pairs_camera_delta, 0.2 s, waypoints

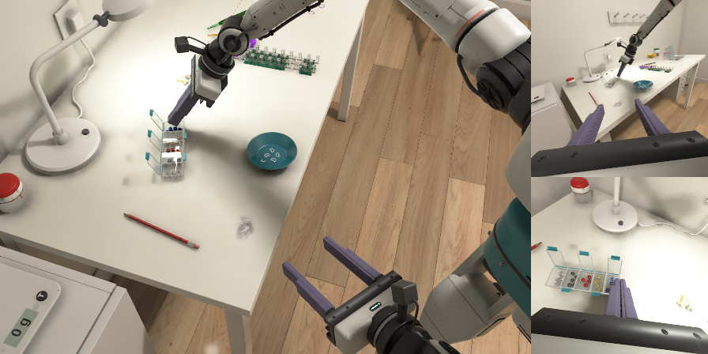R -204 -132 1141, -57 55 61, -8 -78 63, 0. L 72 131 813, -54 -43 72, 82 -44 35, 71. Camera 1578, 0 -62 -78

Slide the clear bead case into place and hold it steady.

R: position x=+0 y=-5 z=-7 rotation rx=+0.0 ry=-0.1 rz=+0.0 grip=-1 | L: position x=+0 y=+0 z=+0
